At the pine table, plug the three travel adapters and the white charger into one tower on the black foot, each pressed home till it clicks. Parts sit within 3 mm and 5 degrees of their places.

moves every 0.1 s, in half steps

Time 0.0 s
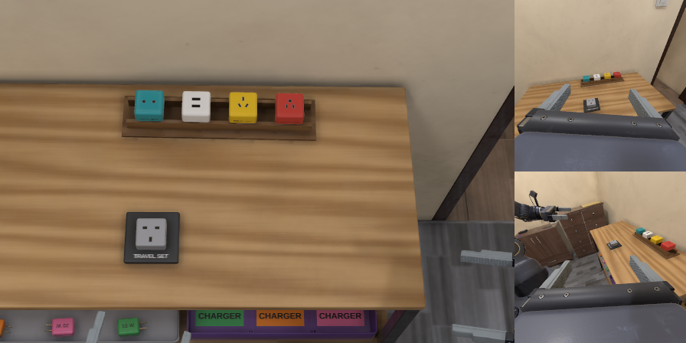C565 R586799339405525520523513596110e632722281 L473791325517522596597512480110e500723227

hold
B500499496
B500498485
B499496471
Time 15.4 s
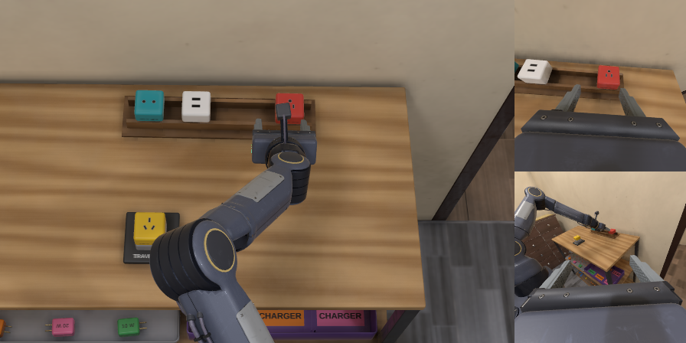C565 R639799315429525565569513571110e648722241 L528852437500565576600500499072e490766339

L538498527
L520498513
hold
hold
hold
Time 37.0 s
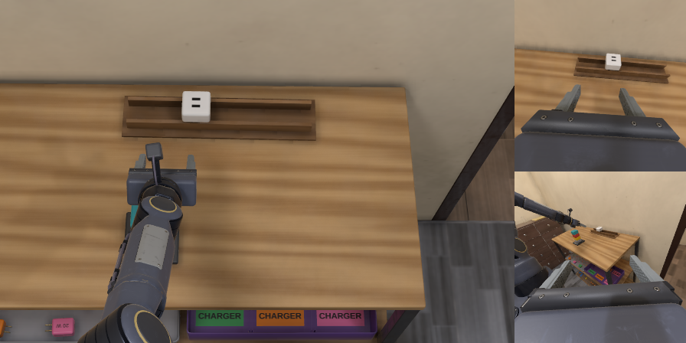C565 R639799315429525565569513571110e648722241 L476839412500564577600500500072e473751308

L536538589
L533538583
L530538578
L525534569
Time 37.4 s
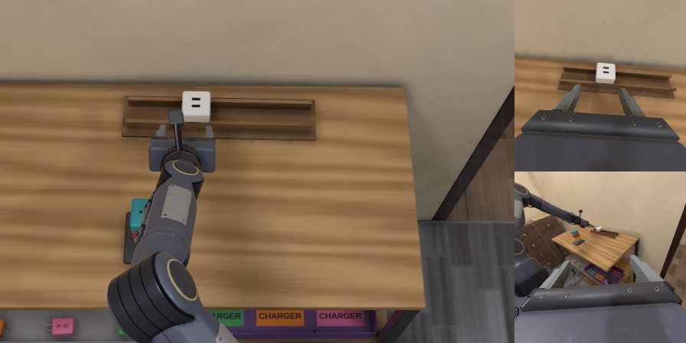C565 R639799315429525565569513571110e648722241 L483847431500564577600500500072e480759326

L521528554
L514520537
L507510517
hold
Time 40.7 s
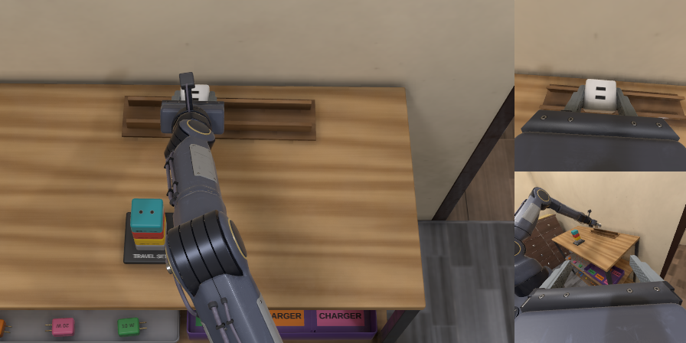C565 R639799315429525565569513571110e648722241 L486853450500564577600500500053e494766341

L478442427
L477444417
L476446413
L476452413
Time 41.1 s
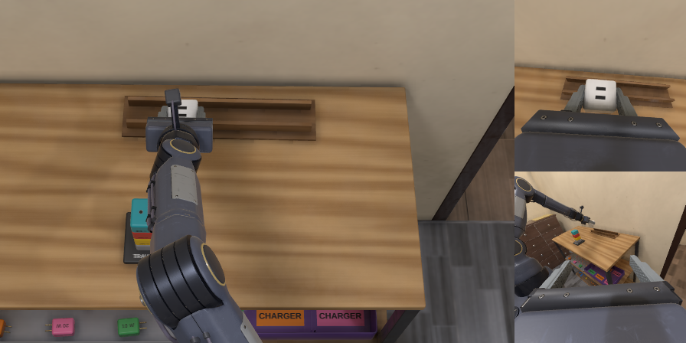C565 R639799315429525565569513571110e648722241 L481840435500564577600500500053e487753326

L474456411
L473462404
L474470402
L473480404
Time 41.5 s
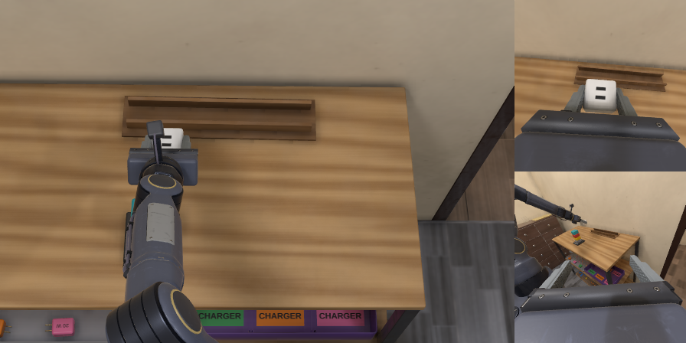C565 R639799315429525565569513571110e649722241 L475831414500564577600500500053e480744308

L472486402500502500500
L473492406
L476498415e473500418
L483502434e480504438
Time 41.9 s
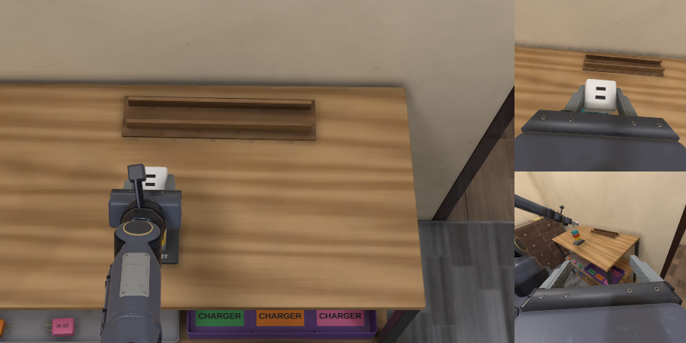C565 R639799315429525565569513571110e649722241 L469829395500564577600500499053e474742290

L487502455e487504455
L494500477e494502477
Le497502491
L500498498
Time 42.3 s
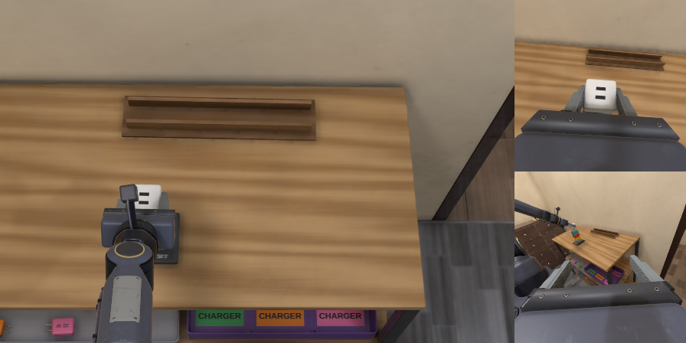C565 R639799315429525565569513571110e649722241 L467830389501564577600500499053e472742284

hold
L499498494
L501496472
L501494445
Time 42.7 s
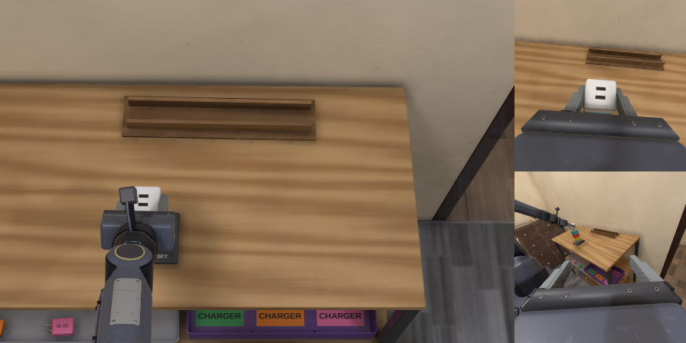C565 R639799315429525565569513571110e648722241 L467830388500564577600500499053e472742281

L503490421
L502490415
L502492438500502500500
L502498462
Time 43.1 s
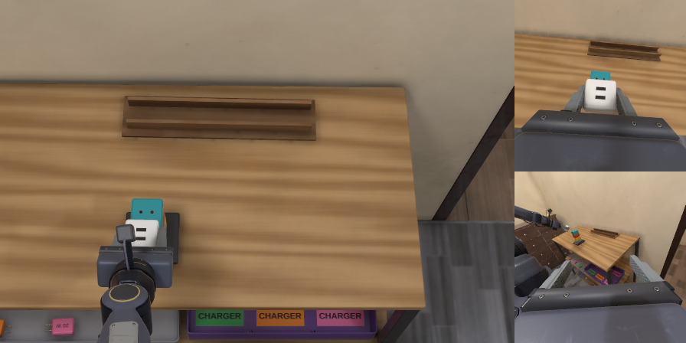C565 R639799314429525565569513571110e648722241 L467828371500564577600500500053e474740267

L506502475498502498500e521482497
L502498478e538466516
L498492488500500502500e532472517
Le515488509
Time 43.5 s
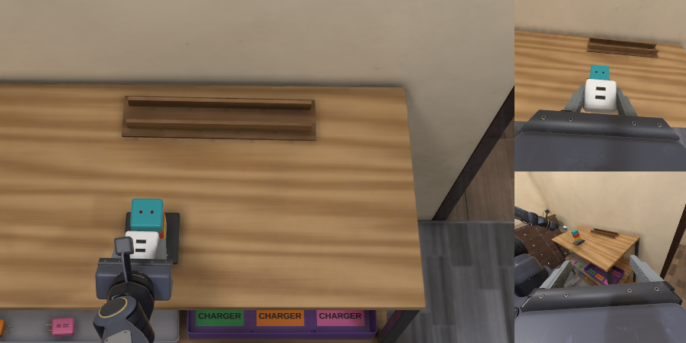C565 R639799315429525565569513571110e649722241 L467828367501565576600500499053e480735268

Le502500502
L500500500e500502500
Le500502500
Le500500500
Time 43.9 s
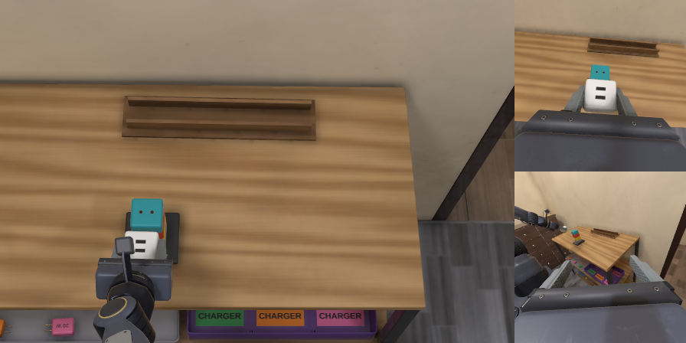C565 R639799315429525565569513571110e648722241 L467828367501565576600500499053e480735268

Le500500500
Le500500500
L502498502
L500498524502500500500
L500498551
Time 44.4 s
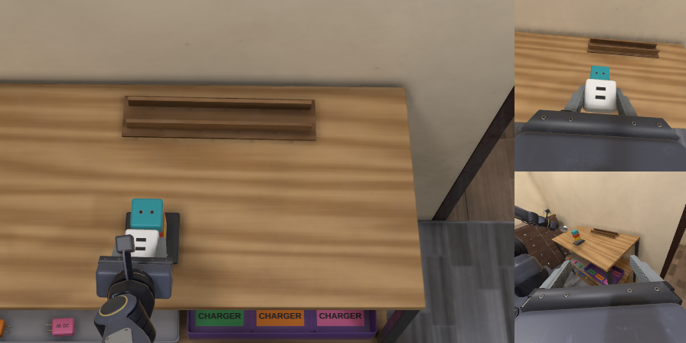C565 R639799314429525565569513571110e648722241 L467828369501564577600501499053e479736269

L500500575
L500500585
L502502573
L501506553
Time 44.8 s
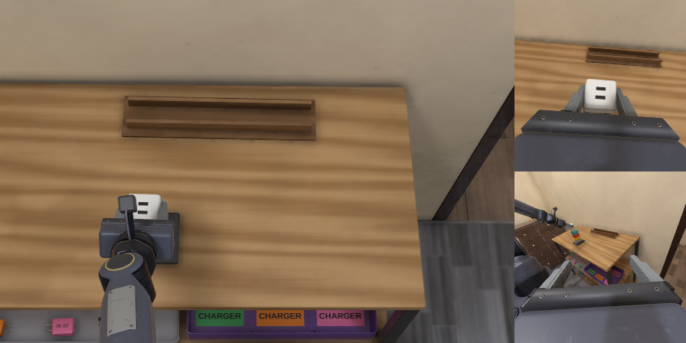C565 R639799315429525565569513571110e648722241 L467829385501564577600500498053e476739282

L500512526
L499518508
L498518498
L501518496
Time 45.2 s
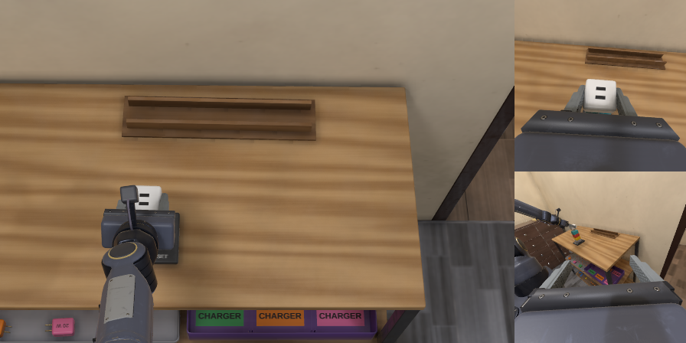C565 R639799315429525565569513571110e648722241 L467832389501564577600501499053e471743285

L502510498
hold
L502500500500500498500
hold
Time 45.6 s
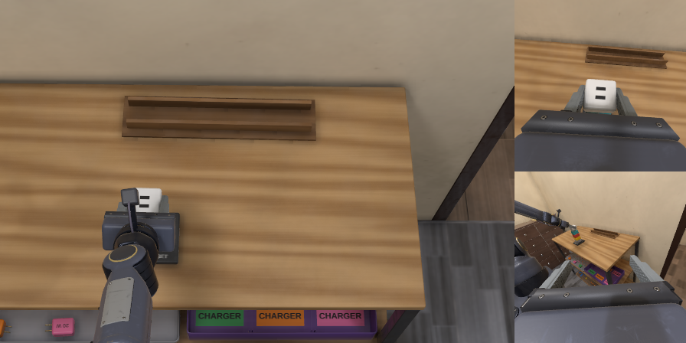C565 R639799315429525565569513571110e648722241 L467834389500564577600501499053e470745284

hold
L502508500
L502516500
L502522500
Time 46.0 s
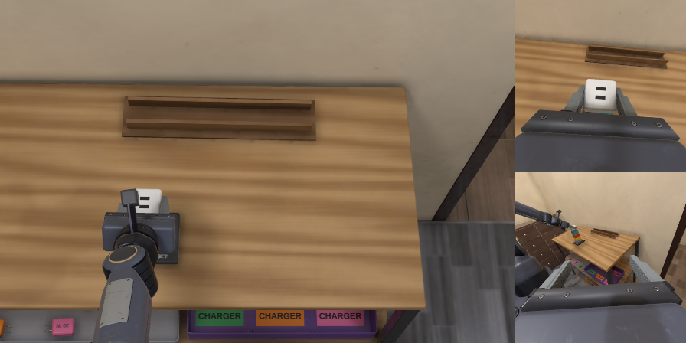C565 R639799314429525565569513571110e648722241 L467834389500564577600500499053e468747284

L502520500
L502520500
L502522500
L502518500
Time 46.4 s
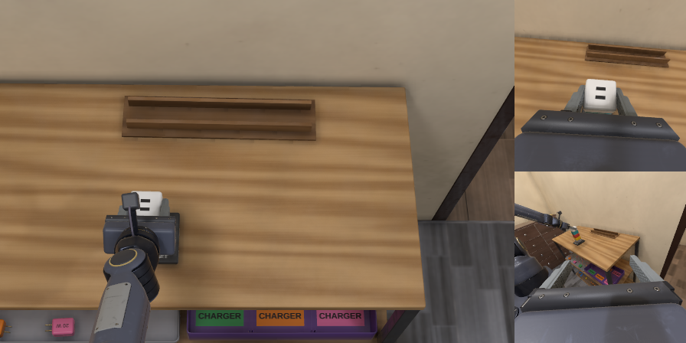C565 R639799314429525565569513571110e649722241 L467837389500564577600500499053e465750283

hold
L502506500
L502498500
L502496500
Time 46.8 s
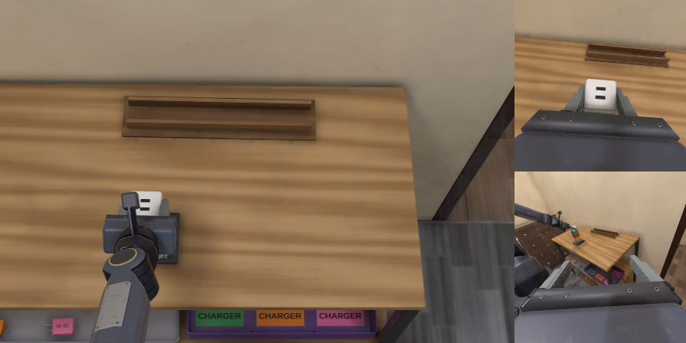C565 R639799315429525565569513571110e648722241 L467837389501564577600500499053e466749283

hold
hold
L502496498502500500519
hold
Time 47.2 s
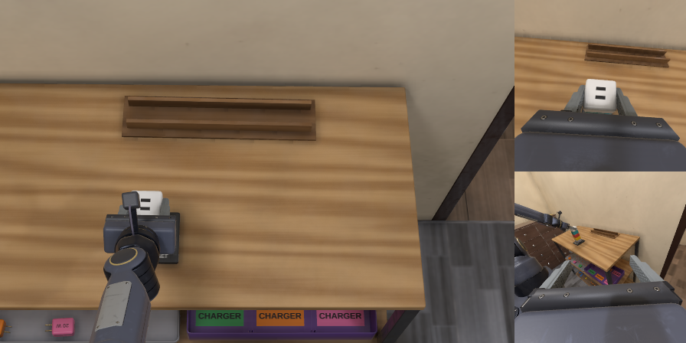C565 R639799315429525565569513571110e648722241 L467837389500564577600500500053e466749283

hold
hold
hold
L500498498
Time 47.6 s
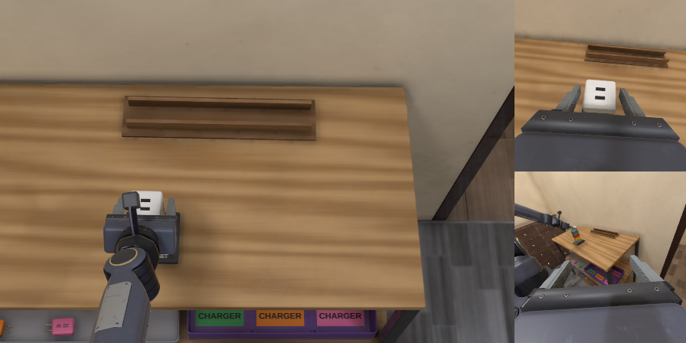C565 R639799315429525565569513571110e648722241 L467836389500564577600500499072e465750283

L501496496
L501484484
L499470467
L500454451
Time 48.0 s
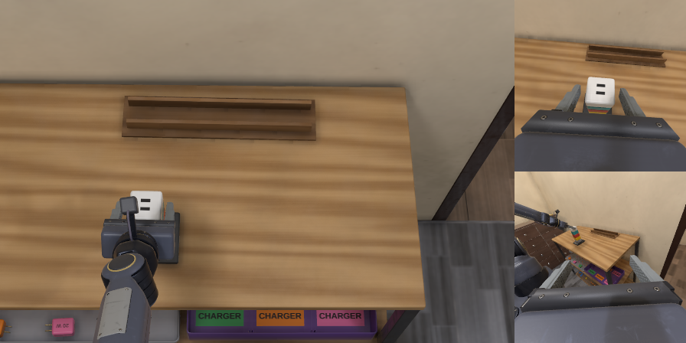C565 R639799315429525565569513571110e648722241 L467832385500564577600500499072e469746280

L501444443
L502444441
L503452448e591436491
L503462460498502500500
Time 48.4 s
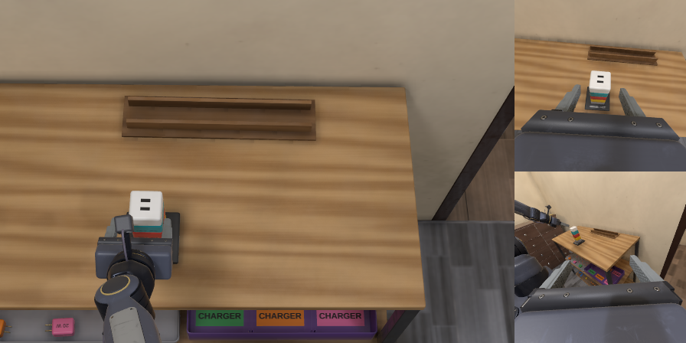C565 R639799314429525565569513571110e648722241 L467822374500564577600500500072e485732274

L502472474
L500486486
L499496494
hold
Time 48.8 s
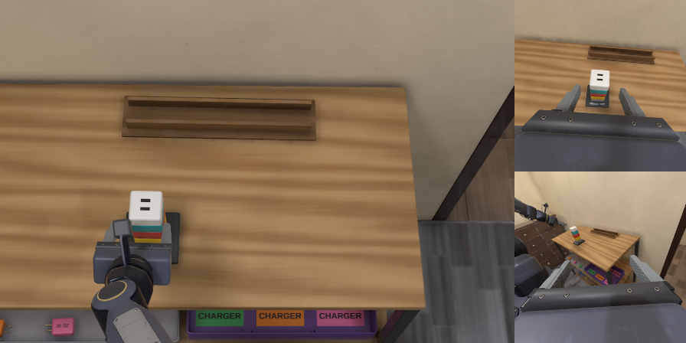C565 R639799315429525565569513571110e648722241 L467819371501564577600500499072e495727277

hold
hold
L500498498
hold
hold
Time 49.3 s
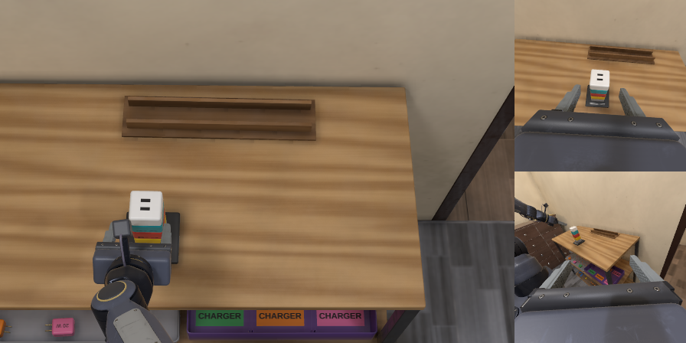C565 R639799315429525565569513571110e648722241 L467819371501564577600500499072e495727277

hold
hold
hold
hold
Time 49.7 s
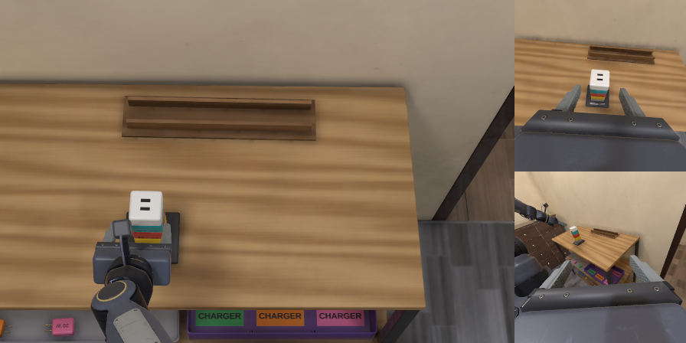C565 R639799315429525565569513571110e648722241 L467819371501564577600500499072e495727277

hold
hold
hold
hold
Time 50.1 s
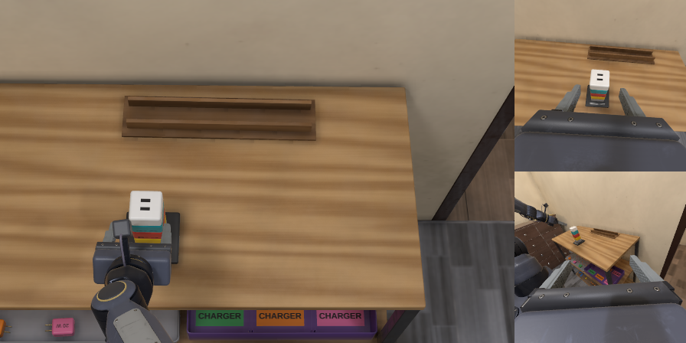C565 R639799315429525565569513571110e648722241 L467819371501564577600500499072e495727277

done
